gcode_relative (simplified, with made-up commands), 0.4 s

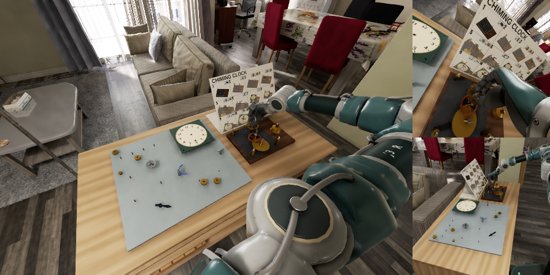R 307 -636 140, -1 1 -100, 84 -55 -1, 4, tips 15 37 124, 24 56 125, 6 55 125, -10 42 57, -22 41 52. Base. Head -49 47. Camera 103 -66 648, 45 -51 -73, -75 -66 0

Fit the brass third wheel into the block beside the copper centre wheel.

G91 G1 X-13.8 Y-45.1 Z-29.2 A0.1 B-0.1 C-5.7 S0.0
